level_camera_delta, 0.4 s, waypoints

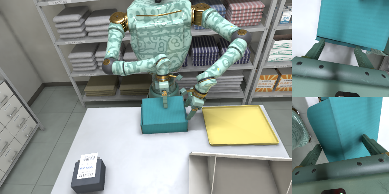R 21 725 772, 0 96 -29, -1 -29 -96, 110. L 131 741 693, -37 93 0, 2 0 100, 81. Base. Camera 827, -8 66 74, 99 11 0

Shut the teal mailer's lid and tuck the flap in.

R501538531503500500500 L501513502501500498499 B500500500
